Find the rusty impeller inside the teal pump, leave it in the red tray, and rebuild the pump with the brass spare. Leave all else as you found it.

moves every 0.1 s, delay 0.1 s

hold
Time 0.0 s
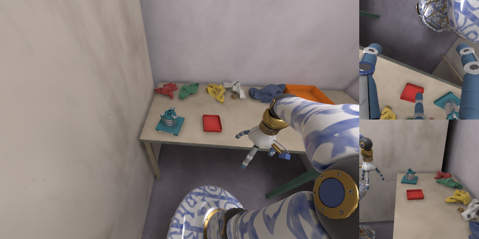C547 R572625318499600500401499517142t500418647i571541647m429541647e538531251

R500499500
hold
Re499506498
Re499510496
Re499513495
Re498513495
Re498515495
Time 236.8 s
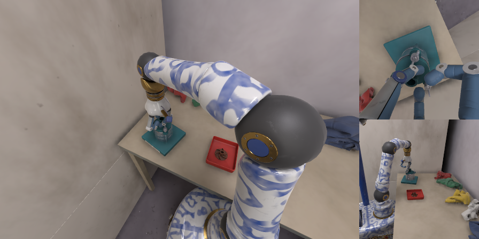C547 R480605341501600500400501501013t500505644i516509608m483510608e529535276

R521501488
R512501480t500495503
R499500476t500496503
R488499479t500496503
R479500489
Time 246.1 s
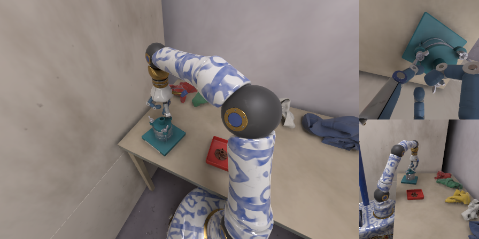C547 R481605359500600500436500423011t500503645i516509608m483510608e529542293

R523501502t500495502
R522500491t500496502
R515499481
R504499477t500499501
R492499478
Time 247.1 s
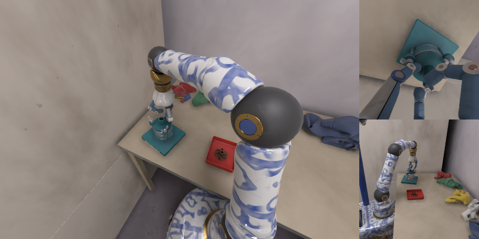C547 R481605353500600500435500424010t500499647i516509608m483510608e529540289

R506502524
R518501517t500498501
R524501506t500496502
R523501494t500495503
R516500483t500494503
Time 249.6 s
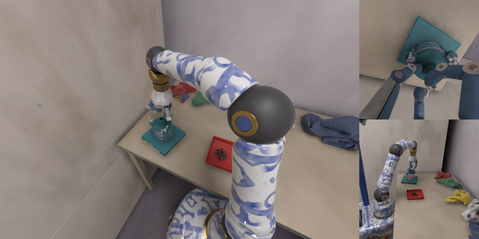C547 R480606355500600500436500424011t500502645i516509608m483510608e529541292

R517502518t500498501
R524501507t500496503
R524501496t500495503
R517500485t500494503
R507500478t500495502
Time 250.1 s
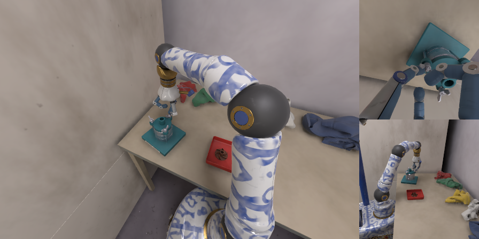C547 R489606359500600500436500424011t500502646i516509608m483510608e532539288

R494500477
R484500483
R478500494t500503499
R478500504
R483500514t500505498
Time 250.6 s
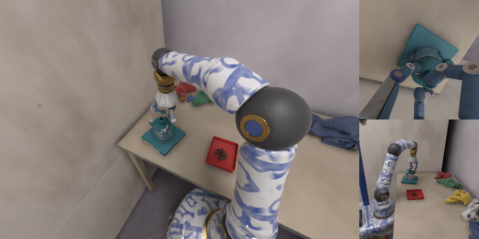C547 R483606352500600500435500424012t500496649i516509608m483510608e530539287

R490500517t500505498
R496501516t500503498
R501501513
Rt500497501
Rt500495503
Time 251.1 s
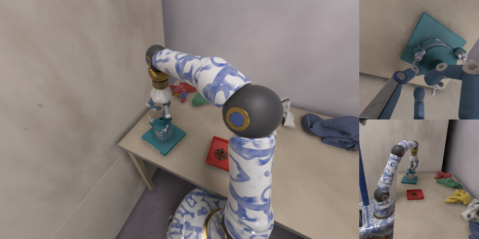C547 R480606358500600500436500424013t500505644i516509608m483510608e529542293

Rt500494503
Rt500493504
Rt500493504
R502501503t500493504
R503501505t500493503
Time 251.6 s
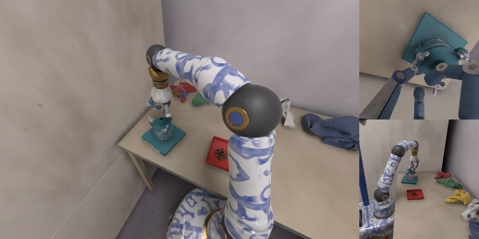C547 R480606358500600500436500423011t500502646i516509608m483510608e529542293

R504501506
R505501506t500494503
R506501506
R507501505
R507501504
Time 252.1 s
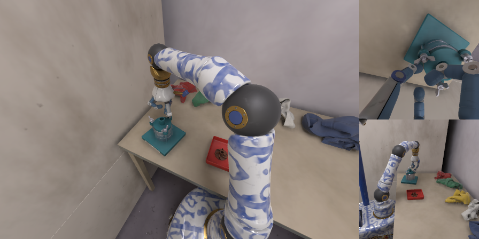C547 R482606360500600500436500423011t500498648i516509608m483510608e529542293

R507500503
R508500503
R508500502t500499500
R508500500
R508499500t500499500
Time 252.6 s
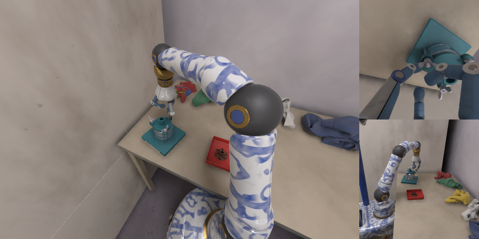C547 R485607361500600500436500423011t500498648i516509608m483510608e531542293

R508499499t500499500
R508500499t500500499
R507499498
R500499500t500501500
R499499501
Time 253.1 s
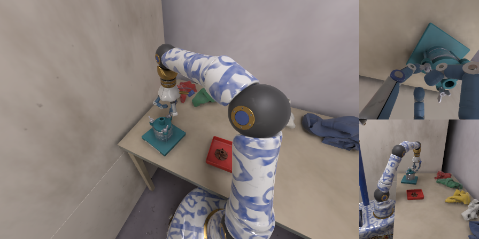C547 R487607360499600500436500423011t500498647i516509608m483510608e531541291

Rt500502500
hold
Rt500502499
hold
R501500501t500502499
R499499502
R497496502t500502499
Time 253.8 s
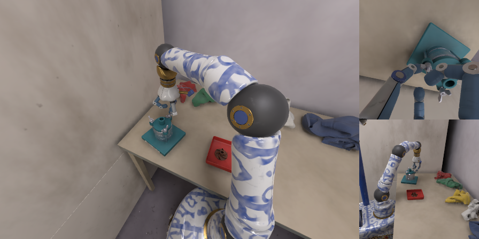C547 R487607361500600500436500424010t500500647i516509608m483510608e531541293

R497489501
R498483499500499500500t500499500
R494481496500493500500
R487482492500486499500
R478487486500474499500
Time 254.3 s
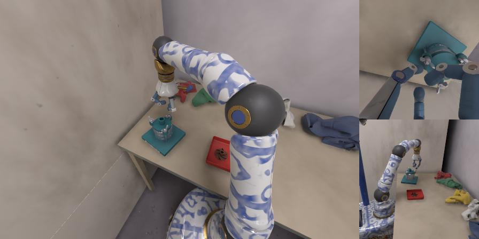C547 R484600360500600500441500419010t500500646i516509608m483510608e529542293

R470492481500463500500
R466497478500458500500
R466500478500459500500
R472502482500468500500
R480502487499480500500
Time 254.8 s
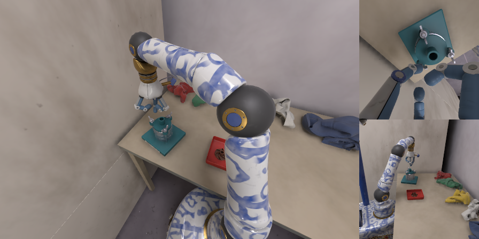C547 R468597350500600501503501400010t500500647i516509608m483510608e525543293

R489501493499490500500
hold
hold
hold
R495508500
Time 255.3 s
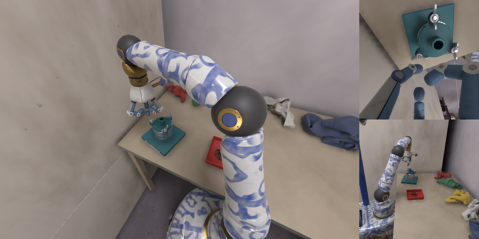C547 R464597348500600500517500401010t500500647i516509608m483510608e524543294

R491515500
R493519500
R497517501
R499511504
R500504507
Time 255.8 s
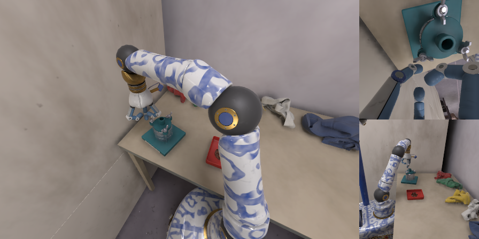C547 R461605348500600500516500401010t500500647i516509608m483510608e523545296

R502500511
R505500513
R511500513
R517500509
R521500500
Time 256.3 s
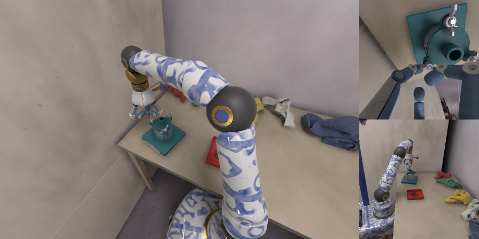C547 R464605354500600500516500401010t500500646i516509608m483510608e524546298

R522500491
R515499482t500500501
R504499476
R490500478t500503499
R481500484500500500500t500504498
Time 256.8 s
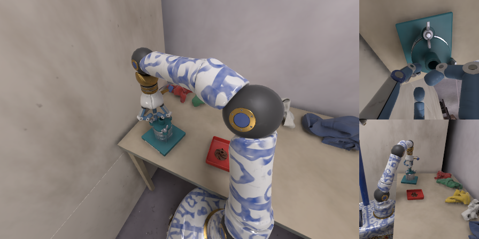C547 R470606347500600500516500401012t500496649i516509608m483510608e529540290

R476500496t500505497
R476500507t500505497
R483501518
R493502524t500498501
R508501523
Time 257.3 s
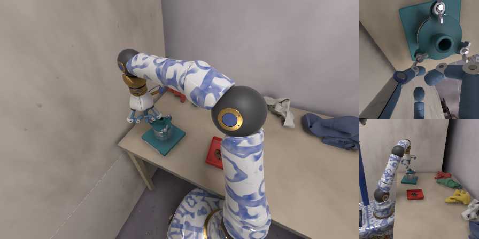C547 R461605349500600500516500401014t500506643i516509608m483510608e523545297

R518501517t500495503
R523501505t500494503
R524500493t500495503
R516499482t500497502
R505499477
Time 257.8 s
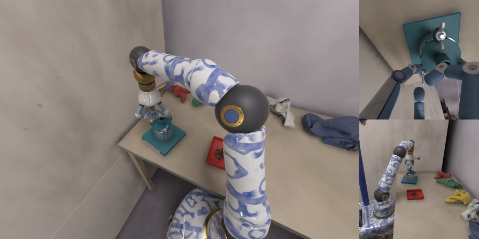C547 R470606352500600500516500401011t500497648i516509608m483510608e529542293

R492500478t500502499
R482500484t500503498
R476500496t500504498
R475500507t500505498
R482501516t500504498
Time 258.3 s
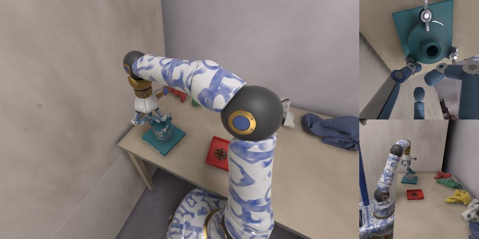C547 R464606345501600500516500401010t500500647i516509608m483510608e525542293

R489502522
R505503524500500500500
R518501518
R524500505t500495503
R524500494t500495503
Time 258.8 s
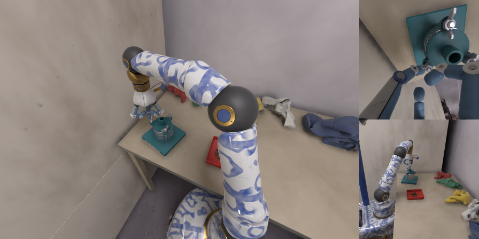C547 R466606354500600500516500401011t500503645i516509608m483510608e526545297

R516500484t500496502
R505500477t500499500
R492499477t500502499
R483499483t500504498
R477500495t500505497
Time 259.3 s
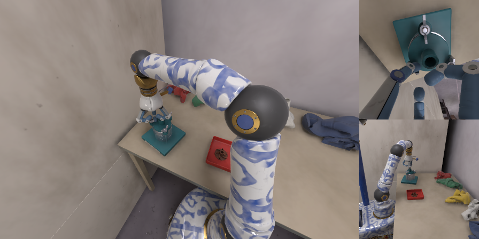C547 R469606345500600500516500401013t500495649i516509608m483510608e528540290

R475500506t500505497
R481501517
R489502522
R506503524t500497502
R517501519t500496503
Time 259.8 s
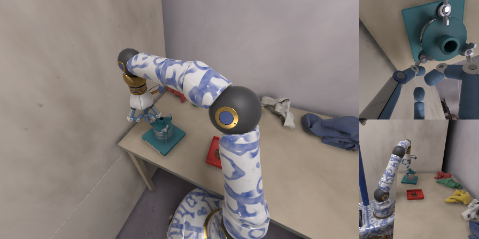C547 R461606351500600500516500401013t500505644i516509608m483510608e524546298

R523500506t500495503
R524500494t500495503
R517500483
R506500478
R493500478t500502499
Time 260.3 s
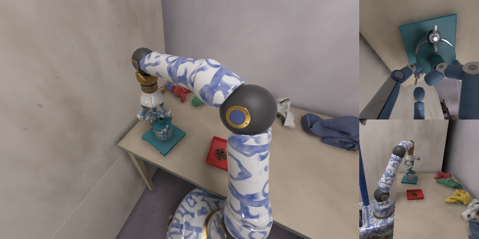C547 R471607349500600500516500401012t500496649i516509608m483510608e529541291

R483500483t500504498
R477500494t500505497
R476500505t500504498
R482501514t500503498
R487501516
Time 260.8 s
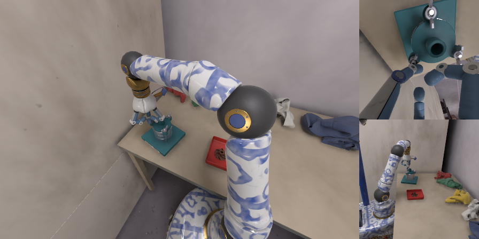C547 R463606346500600500516500401012t500504644i516509608m483510608e524544295

R496502517t500496502
R503501513t500495503
R503501508t500494503
Rt500494503
R501500501t500495503
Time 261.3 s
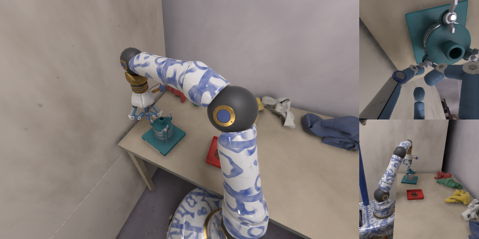C547 R462607352500600500516500401010t500501645i516509608m483510608e523546299

hold
hold
hold
R502500502
R503500504
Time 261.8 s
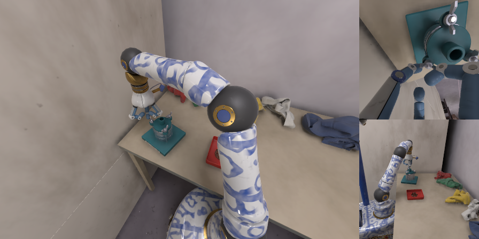C547 R462607352500600500516500401011t500498648i516509608m483510608e524546298

R505500504
R505500504t500500501
R506500503t500501500
R506500503
R507499502t500500499
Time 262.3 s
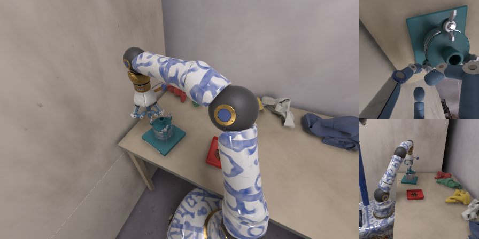C547 R464607354500600500516500401010t500500648i516509608m483510608e525546299

R507500501
R507500500
R507499499
R508499499
R508500498t500502499
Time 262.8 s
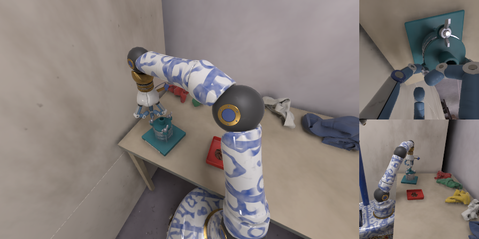C547 R467607354500600500516500401011t500498648i516509608m483510608e527545297

R506500496
R504499495t500505498
R504499495
R504499494t500507497
R502499493t500506497
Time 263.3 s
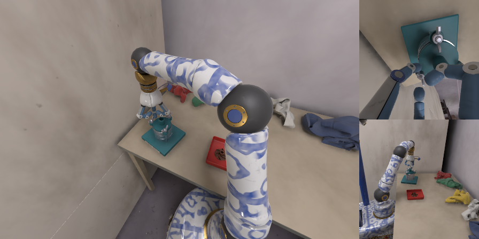C547 R470607352500600500516500401010t500499647i516509608m483510608e528543295

R502500494
R502500494
R501500494t500499500
R501500494t500497501
R500500495
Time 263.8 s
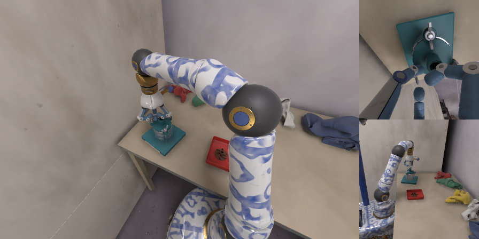C547 R471607349500600500516500401011t500503645i516509608m483510608e529541292

R499499495t500498501
R498499495
R498500495
R498500495
R497500495
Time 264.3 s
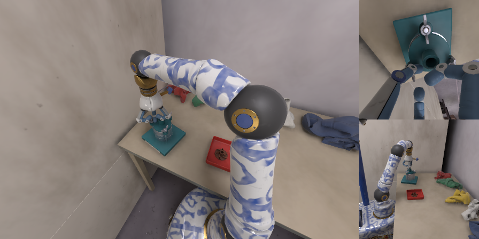C547 R470607347500600500516500401010t500500646i516509608m483510608e529540290

R496500495
R495500496
R495499497
R495499498
R495500498
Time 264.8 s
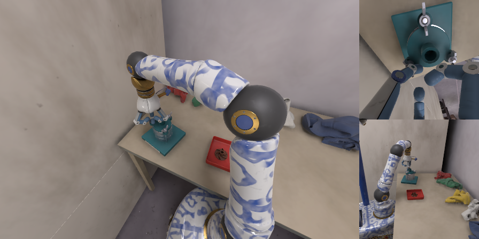C547 R468607345500600500516500401010t500500646i516509608m483510608e528541290

R495500499
R495500499
R493500500
R500500500500500500500
Rt500499501
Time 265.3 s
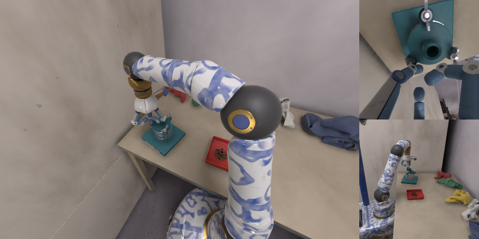C547 R466607344500600500516500401010t500501646i516509608m483510608e527541291

hold
Rt500499501
R499500500
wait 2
R501499500
R504498500
R504492500
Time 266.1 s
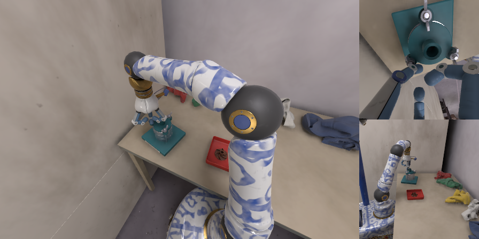C547 R467606344500600500516500401010t500500647i516509608m483510608e528541290

R503486500
R505482493
R510481484t500500499
R516480475
R520481469
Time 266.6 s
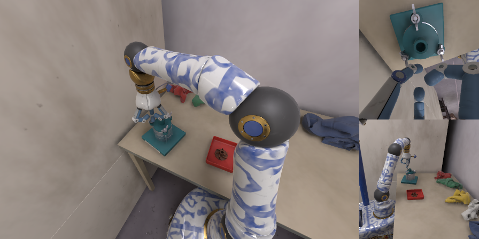C547 R471597338500600500516500401010t500500646i516509608m483510608e531537282

R522482465
R522482464
R521483465
R520483467
R517486473
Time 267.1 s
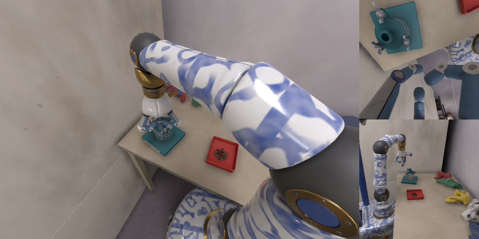C547 R482588320500600501516501401010t500500646i516509608m483510608e532531255

R512490481
R507495490
hold
hold
hold
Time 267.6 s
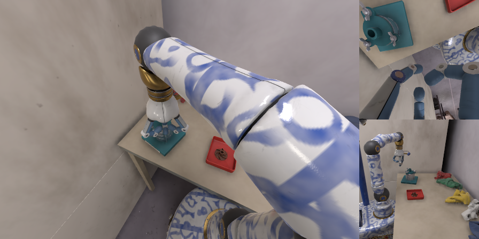C547 R486586315500600500516500401010t500500646i516509608m483510608e531532247

Rt500498501i501500502m500500502
Rt500482507i506504517m494503517
Rt500453509i524514535m476514535
Rt500436503i545526535m455526535
Rt500444496i548527520m453527520
Rt500461491
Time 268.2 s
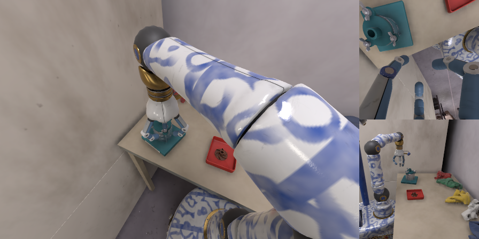C547 R485586315500600500516500401094t500446655i548528647m452528647e531532248

Ri515509498m486508498
Rm495503499
hold
hold
hold
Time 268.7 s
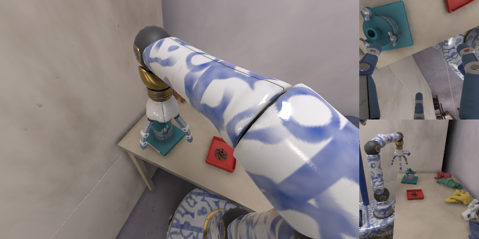C547 R485586315500600500516500401142t500418647i571541646m429541646e531532248

hold
hold
hold
hold
hold
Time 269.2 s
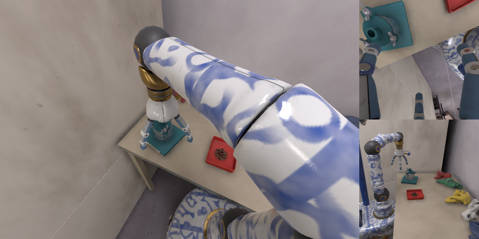C547 R485586315500600500516500401142t500418646i571541646m429541646e531532248

done
